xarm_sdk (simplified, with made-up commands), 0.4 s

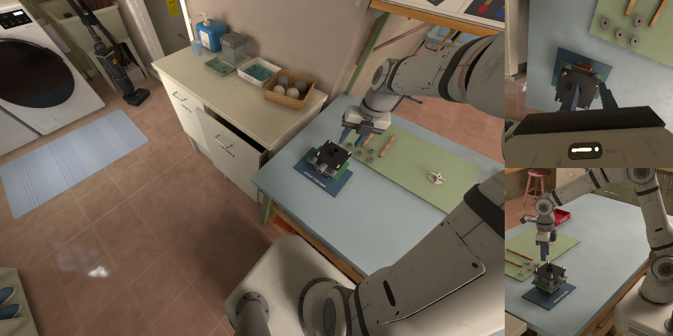R 482 235 162, 0 0 -100, 42 -91 0, 39. Base. Camera -27 198 626, 38 37 -85, 69 -72 0
arm.set_servo_cartesian([481.6, 234.7, 161.8, 180.0, -0.3, 25.1])
arm.set_gripper_position(300)
base.move(0.0, 0.0, 0.0)

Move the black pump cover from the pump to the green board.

arm.set_servo_cartesian([442.8, 252.7, 158.0, 180.0, 0.2, 0.6])
base.move(0.1, 0.0, 0.0)
